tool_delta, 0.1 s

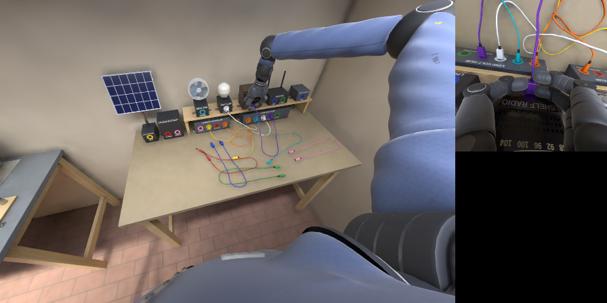R 161 549 848, -6 97 25, -94 2 -34, 8, tips 0 -16 159, 15 12 159, -15 16 161. Base. Head -15 49. Camera 1562, 0 76 65, 100 0 0

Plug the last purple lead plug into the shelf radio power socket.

R495500501500500500492t500512491i500494496m500489493 B500500500
